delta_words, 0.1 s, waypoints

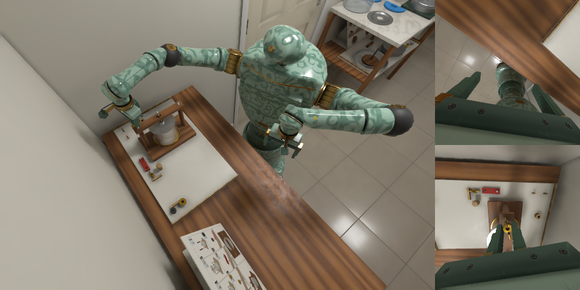R -366 762 543, -4 100 3, -79 -5 62, 18. L 234 791 427, 1 100 0, -87 0 49, 110. Base. Camera 1004, -2 87 49, 100 2 0

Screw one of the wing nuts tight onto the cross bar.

R left 1 down 6 near 1 ccw 1 close 18 L right 1 down 1 away 1 tipaway 0 B500500500
